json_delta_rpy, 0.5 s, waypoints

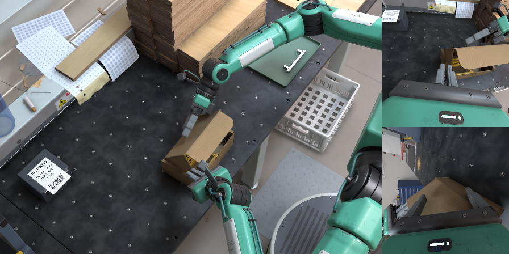R 628 150 964, 7 80 -59, 35 -58 -74, 102. L 516 303 1018, 75 -30 -59, -39 -92 -1, 6. Base. Camera 167 876 2308, 28 -46 -84, -87 -50 -2

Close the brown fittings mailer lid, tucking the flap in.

{"right": {"position": {"x": -0.5, "y": -0.5, "z": 0.3}}, "left": {"position": {"x": -2.6, "y": -60.6, "z": 50.7}, "rotation": {"roll": 1.8, "pitch": 4.1, "yaw": -22.8}, "grip": 0.00}, "base": {"forward": 0.1, "left": -0.1, "turn_left": 0.0}}
